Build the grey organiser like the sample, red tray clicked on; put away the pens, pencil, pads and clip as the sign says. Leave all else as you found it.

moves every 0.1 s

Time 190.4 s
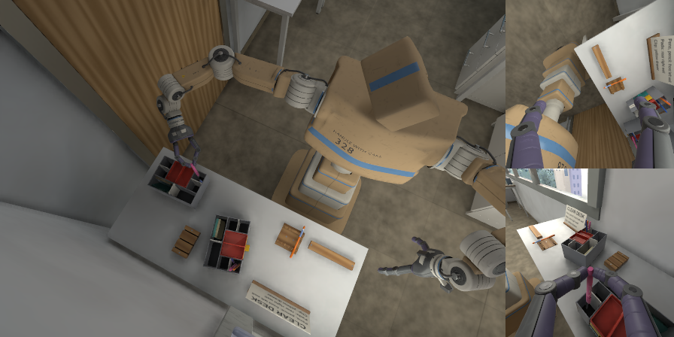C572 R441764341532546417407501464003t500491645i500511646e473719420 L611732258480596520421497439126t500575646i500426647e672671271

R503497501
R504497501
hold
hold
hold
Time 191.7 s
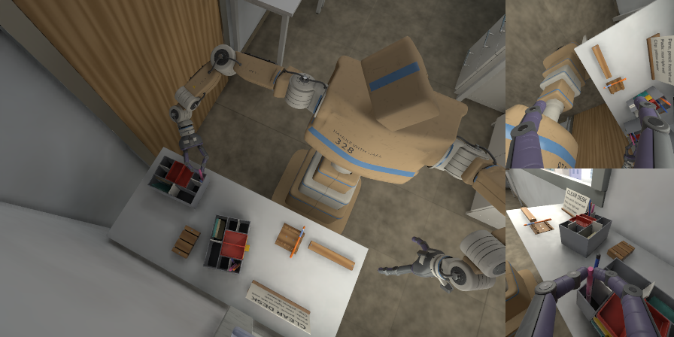C572 R446786342527548417407491464003t500491645i500511646e476722425 L611732258480596520421497439126t500575646i500426647e672671271

R508517503498501505500
R507514503499500504500
R505507501
hold
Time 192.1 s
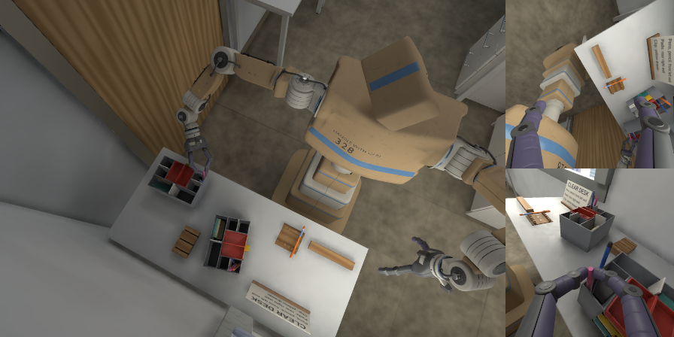C572 R448793343525548416408485464003t500491645i500511646e476722425 L611732258480596520421497439126t500575646i500426647e672671271

R502498501500501501500
hold
hold
Rt500515493i500478489
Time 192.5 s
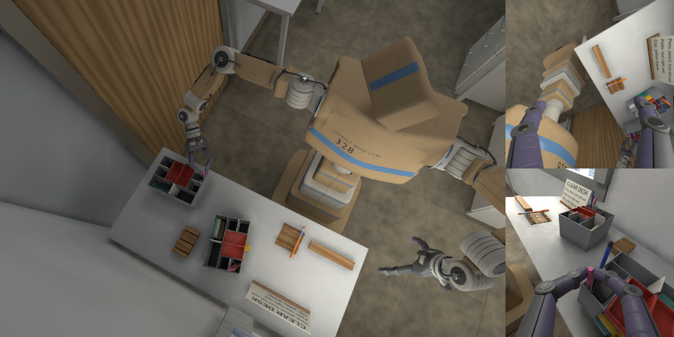C572 R448793343524548416408484465003t500491645i500511646e477723426 L611732258480596520421497439126t500575646i500426647e672671271

Rt500505498i500492497
Rt500499500i500501500
Rt500497500i500503500
Rt500496500i500504500
Rt500492500i500507500
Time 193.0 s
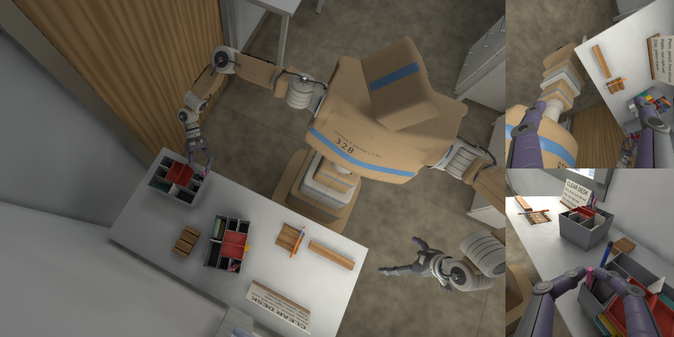C572 R448793343524548416408484465010t500487646i500514646e476723426 L611732258480596520421497439126t500575646i500426647e672671271

Ri500505500
hold
hold
hold
R499491511500499500500e501496504
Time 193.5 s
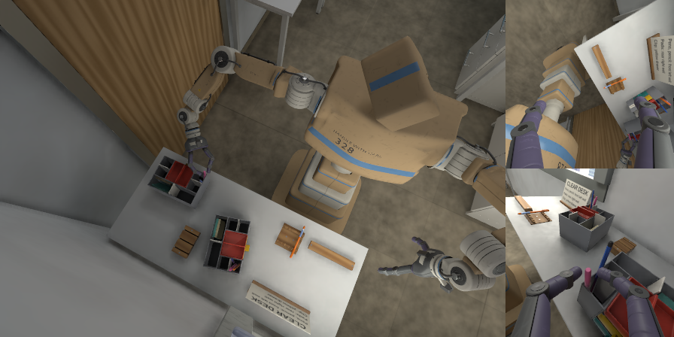C572 R448793343524548416408484465022t500480646i500519646e476723426 L611732258480596520421497439126t500575646i500426647e672671271

R498483517501498502500t500505499i500493498e505493510
R507474506504494508500t500500501i500500501
R518467490508489515500t500507498i500489497
R531467478511484520500t500499500i500502501
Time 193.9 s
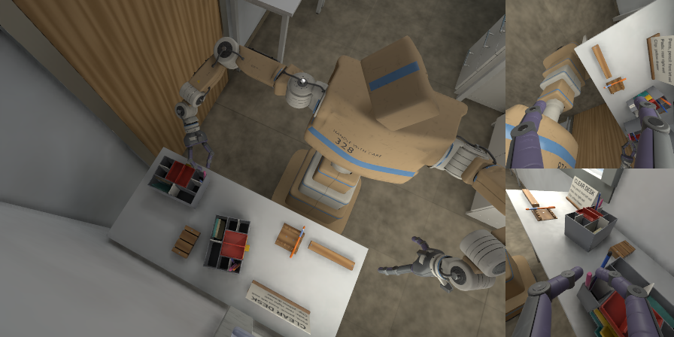C572 R449786346524553419411479459017t500482646i500516646e479718431 L611732258480596520421497439126t500575646i500426647e672671271

R542473469512481522500i500503501
R549484466511479523500t500496501
R553492465509477523500
R554500467507478522500
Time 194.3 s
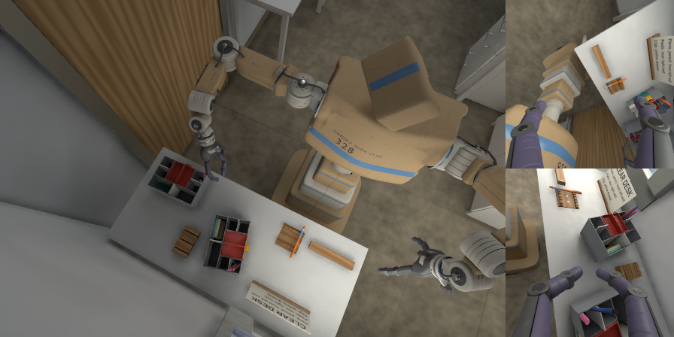C572 R470778331523575438441460430019t500481646i500517646e476716426 L611732258480596520421497439126t500575646i500426647e672671271

R555505468505478521500i500501500
R554509471503478519500
R555512472502477518500
R555514474501477518500
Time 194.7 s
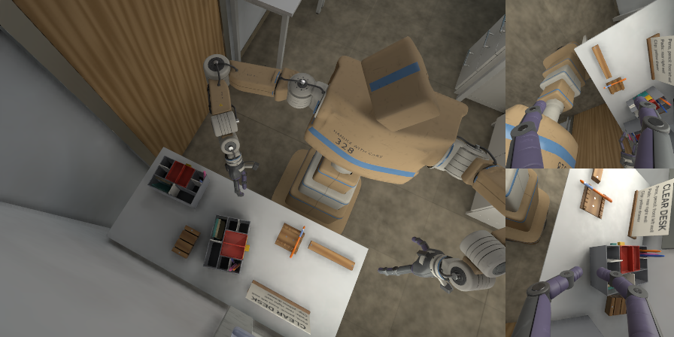C572 R490781320519584448476453415020t500481646i500518647e469717407 L611732258480596520421497439126t500575646i500426647e672671271

R555517475500477518500e493506432
R555519476498477517500e499505430
R555521477496476517500e508510428
R555523480495475516500
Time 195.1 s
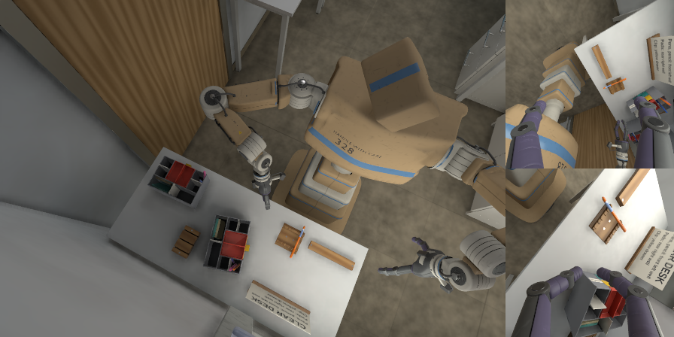C572 R513790309513587453518451415020t500481646i500518647e468721377 L611732258480596520421497439126t500575646i500426647e672671271

R554524482494476515500
R555527483491475515500
R553528486489475514500
R550529489489477512500
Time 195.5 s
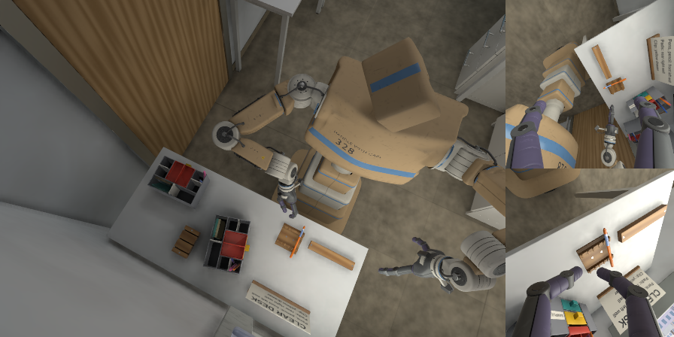C572 R538803300512584447562452438020t500481646i500518647e479733354 L611732258480596520421497439126t500575646i500426647e672671271

R545530490488480510500e521543493
R530526490491486507500
R514521489495493504500
R505512492
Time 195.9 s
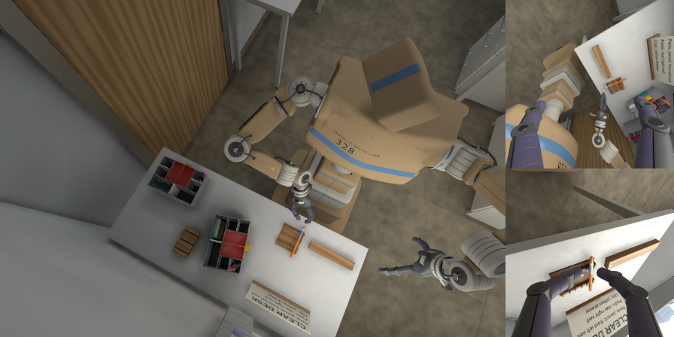C572 R552814295515579440579454459020t500481646i500518647e486747352 L611732258480596520421497439126t500575646i500426647e672671271

R500504496
hold
R499499501
hold
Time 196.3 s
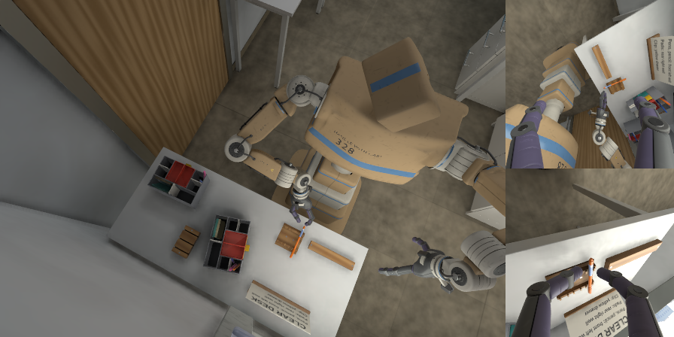C572 R553816294515578440579454459020t500481646i500518647e487748353 L611732258480596520421497439126t500575646i500426647e672671271

R501502499
R503507494499499500500
R504512490
R503515488
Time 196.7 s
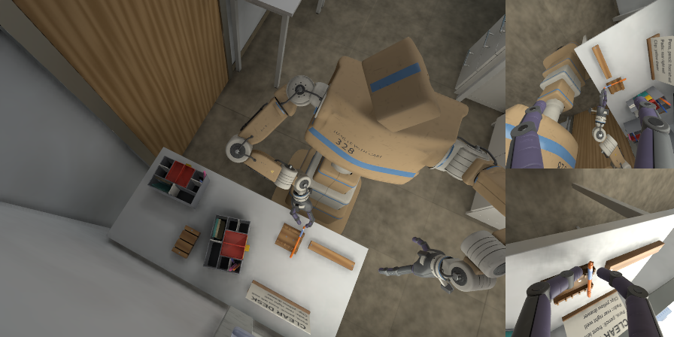C572 R554819292516578439579453460020t500481646i500518647e488750353 L611732258480596520421497439126t500575646i500426647e672671271

R502511491
hold
hold
R500499501
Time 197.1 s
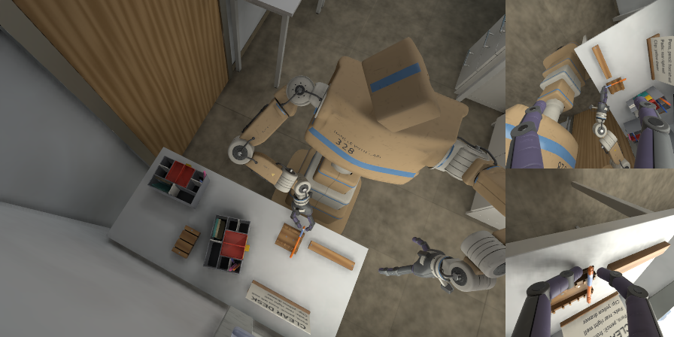C572 R554822289515578439579453460020t500481646i500518647e489752352 L611732258480596520421497439126t500575646i500426647e672671271

hold
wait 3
R499500502
Rt500500501
hold
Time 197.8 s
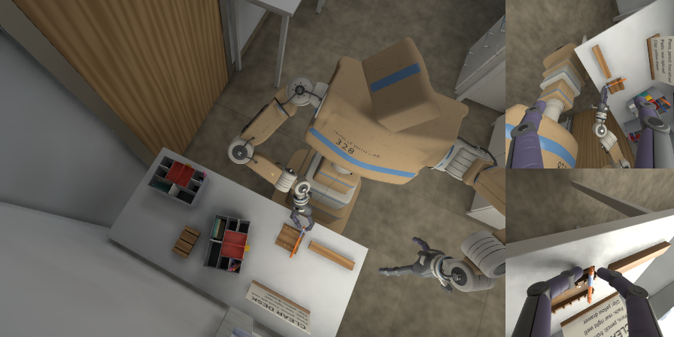C572 R554822289515578439579453460019t500482646i500518647e489752352 L611732258480596520421497439126t500575646i500426647e672671271

R500499501
hold
Rt500505500i500495500
hold
Rt500505500i500495500
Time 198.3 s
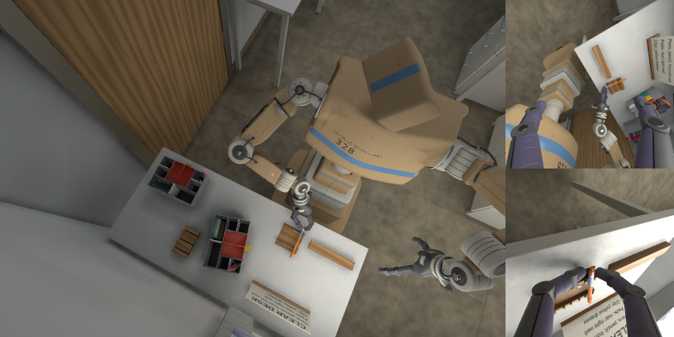C572 R554822289515578439579453460012t500486646i500515647e489752352 L611732258480596520421497439126t500575646i500426647e672671271

Rt500505500i500495500
Rt500505500i500495500
Rt500505500i500495500
Rt500505498i500492497
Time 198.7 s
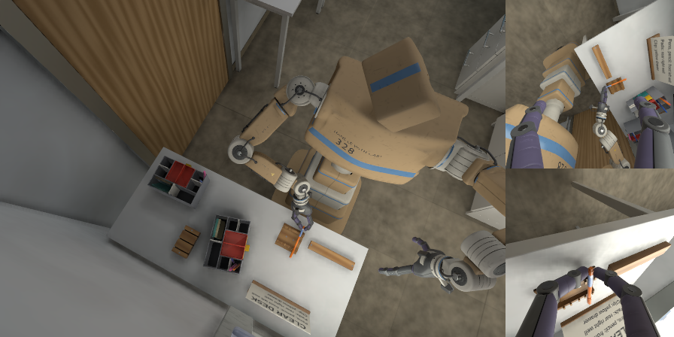C572 R554822289516578439579453460004t500491647i500512648e489752352 L611732258480596520421497439126t500575646i500426647e672671271

Rt500512493i500480490
Rt500519488i500470482
Rt500520489i500470482
hold
hold
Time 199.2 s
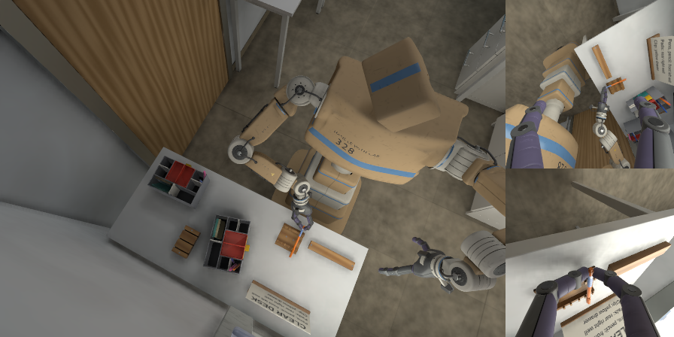C572 R554822289516578439579453460001t500492645i500510646e489752352 L611732258480596520421497439126t500575646i500426647e672671271

R499486501
R495473501
R482463501e485474499
R469459501e477464506
